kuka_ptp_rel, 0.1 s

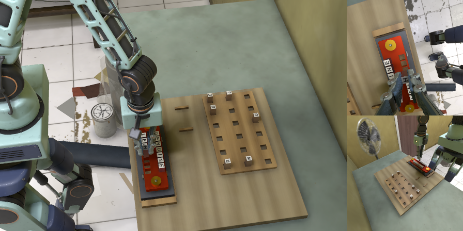R joints -11 20 -31 135 21 29 54, 351 -95 123, 1 0 -100, -100 1 -1, 14. Torso joints 408. Base. Camera 324 -823 1162, 9 62 -78, 99 -15 0

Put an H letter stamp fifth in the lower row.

PTP_REL {A1 0.92, A2 0.86, A3 0.89, A4 0.11, A5 1.05, A6 -0.92, A7 -1.03}
GRIP(0.0)
